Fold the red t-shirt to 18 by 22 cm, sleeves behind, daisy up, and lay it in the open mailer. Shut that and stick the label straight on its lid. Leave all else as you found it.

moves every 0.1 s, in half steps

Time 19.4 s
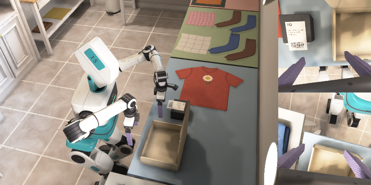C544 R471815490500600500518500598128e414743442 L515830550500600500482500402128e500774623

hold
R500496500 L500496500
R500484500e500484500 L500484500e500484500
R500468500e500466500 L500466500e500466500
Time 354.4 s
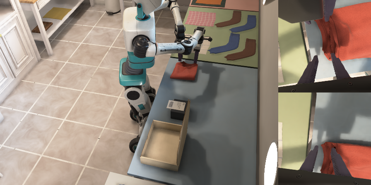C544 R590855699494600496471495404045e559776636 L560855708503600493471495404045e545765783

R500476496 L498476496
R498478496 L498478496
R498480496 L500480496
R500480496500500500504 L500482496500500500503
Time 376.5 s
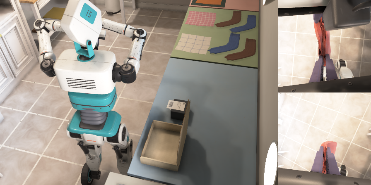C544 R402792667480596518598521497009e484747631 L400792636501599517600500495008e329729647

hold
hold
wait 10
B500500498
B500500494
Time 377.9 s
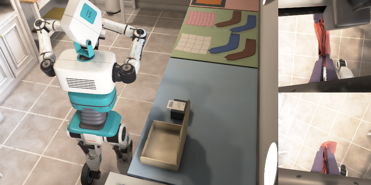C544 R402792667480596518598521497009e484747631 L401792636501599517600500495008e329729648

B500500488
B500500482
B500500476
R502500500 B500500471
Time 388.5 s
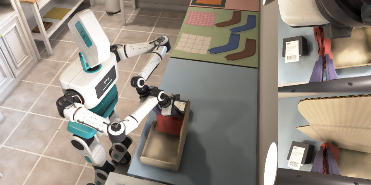C544 R541819524549586518479531407009e457765457 L510819531542590494472507404008e519742598

R500504502
R500504504 L498504502
R500504504 L500504504
R500504502 L498504504
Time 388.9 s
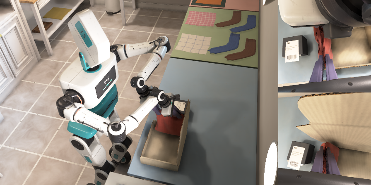C544 R541820524549586518479531407009e457766457 L510820532542590494472507404008e519743598

R500504502 L498504502
R498506502 L498504502
R498506502 L498504502
R500506502 L498506502
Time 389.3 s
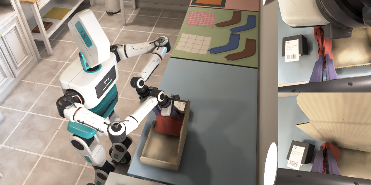C544 R540821525549586518479531407009e457766457 L510821532542590494472507404008e519743599

R500506500 L498506500
R498508500 L498506500
R498508500 L496508500
R498510500502500498500 L496510500
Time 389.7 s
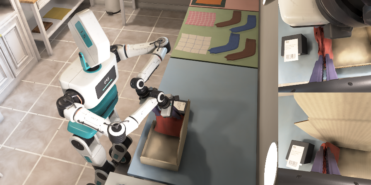C544 R540822525549585518479531407009e457767457 L509822532542590494472507404008e519744598

R498510498 L498510498
R498510494 L496510496
R498512492 L496510492502500498500
R495514486502500500500 L495512486
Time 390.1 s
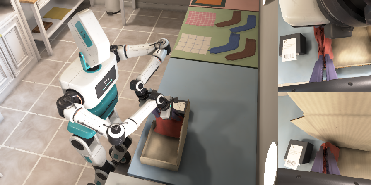C544 R539825524549585519480532407009e456769456 L508825531543590495473508404008e519745596

R495516482 L495514482502500500500
R495516476502500500500 L493516478502500500500
R494516474 L493516476
R492516472504500498500 L492516472502500500500
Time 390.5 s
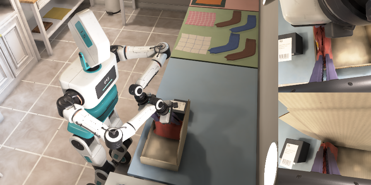C544 R538828518549585520480533408009e453771452 L507828526543590496473509404008e519747590

R492518472 L492516472502500500500
R492520472 L490518475
R492520474502500500500 L493518476502500498500
R493520476504500500500 L493520476
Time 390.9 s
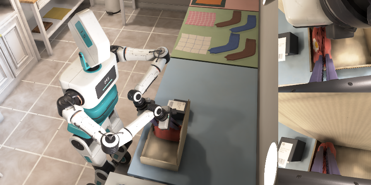C544 R536833512550584522481535408009e448774447 L506833520544590498474511404008e517750582

R495520476 L493520476502500500500
R495522476504500500500 L493520478504500500500
R493522476 L493520478
R493520476504500498500 L493522478502500498500
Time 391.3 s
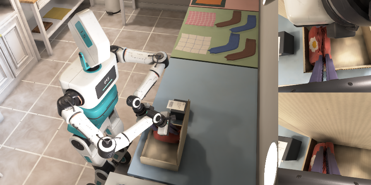C544 R535837508550584523481537409009e444777443 L504837516544590500474513404008e515753575

R495522478 L493522480502500498500
R495522478 L493520480
R495522478502500498500 L493520478502500500500
R493522478504500498500 L495520480504500500500
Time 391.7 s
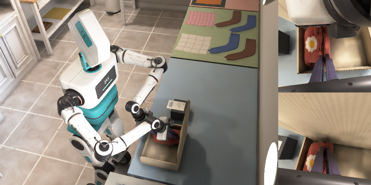C544 R533842503551582525482539410009e440779440 L503842511545590502475515404008e513757569

R493522478 L493520480
R495520480504500500500 L493520480502500498500
R495520482 L495520482
R495518482 L495518482
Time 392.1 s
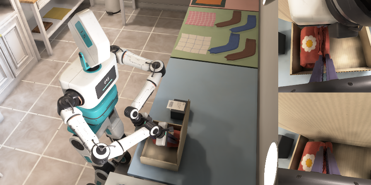C544 R532846499551582527482541410009e436782438 L502846507545589504475516404008e510760564

R495518482502500500500 L493518484502502500500
R495518484e487502491 L495516486
R495518484502500498500e490502493 L495516486502500500500
R497516486502500498500 L495514486
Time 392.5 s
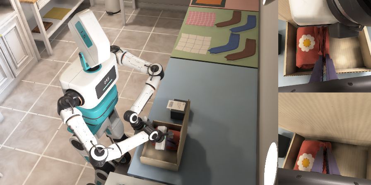C544 R531850495551581528483542411009e434783436 L500850504545589505475518405008e507763560

R497514486 L495514488502500498500
R497512488502500500500 L495514490
R497512490 L497512490502500500500
R497512490502500500500 L497510490
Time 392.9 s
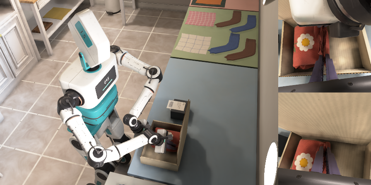C544 R530853492551581529483543411009e432784435 L500853501546589506476519405008e505765557

R497512490 L496510492
R498510492 L498510492
R498510492502500500500 L498508492
R498508492 L498506492502500500500
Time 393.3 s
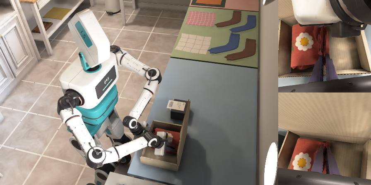C544 R529855490551581530483543412009e431785435 L499855500546589506475519405008e504766556

R498508494 L498506492
R500506494 L498508494
R500506494 L498508496
R500504496
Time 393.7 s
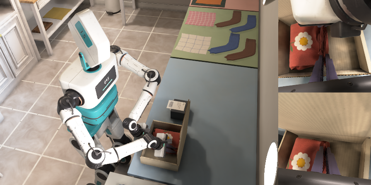C544 R529857489551580530483544412009e430785434 L499857498546589507476520405008e502768554

hold
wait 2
R500502498 L500500498
L500502496
R500504496 L498504496
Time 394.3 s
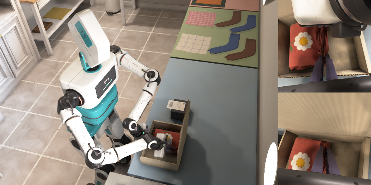C544 R529857489551580530483544412009e430785434 L499857498546589507476520405008e502768554

R500504496 L498504496
R498504496 L498502496
R498502496502500498504 L498500496
L500500496
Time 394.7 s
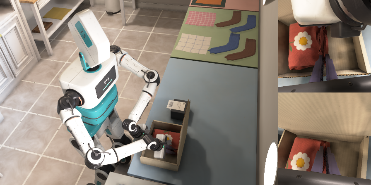C544 R528858488552580530484544412009e429786434 L498857497546589507476520405008e501768553

R500500496500500500510 L500500496500500500505
R500500496498502502500 L498500496
R500500496498502502497 L498500496498500500511
R500500496498500500500 L498500494
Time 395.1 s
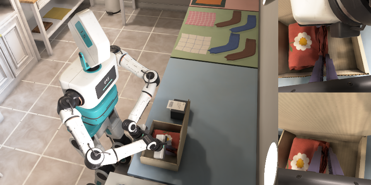C544 R528858487551581529483543412019e429785434 L498857496546589506476519405008e501768553

R498500494496500500506 L498500494498502500517
R498500494 L498500494498502500500
R500500494498500500511 L500500496498500500513
R500500494 L500500496498500500500
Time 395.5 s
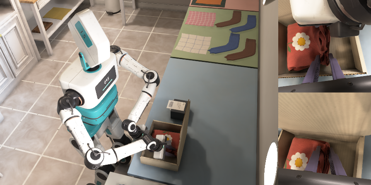C544 R528858486551581528483542411028e429785433 L498858495546589505475518405028e501769552

L500500496
R498500498498500500500 L500500496498500502500
R498500496 L498500496
R498500494496502502500 L498498496496502500500
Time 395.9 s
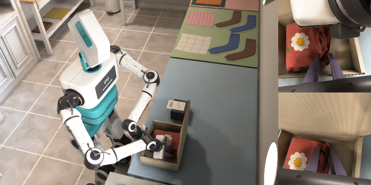C544 R528858485551582527483541410028e428785433 L498858494545589504475517405028e501769553

R500500494496502502500 L498498492496502500500
R500498494496500502500 L500500492496500502500
R497500490494500502500 L498500492496500502500
R495500488494502502500 L497498490494502502500
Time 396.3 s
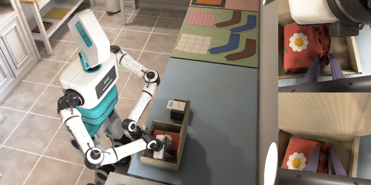C544 R527857483550583524481537409028e429784433 L497857493544590501474513404028e501768553

R495500488494502502500 L495498488492502502500
R495498486492502502500 L497500486492502502500
R495498486492502502500 L497500486492502502500
R495500486492502502500 L495500486490502503500
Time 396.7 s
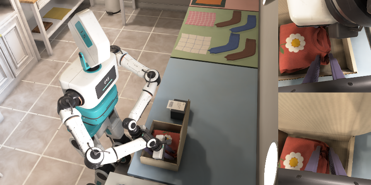C544 R526857481549585519480533408028e429783433 L497857490543590495473508404028e502768554

R497500486490502503500 L493500486490502503500
R497500488488502505500 L495500486490502503500
R497500488488502505500 L497500486490502503500
R497500488490502503500 L497500488490502503500
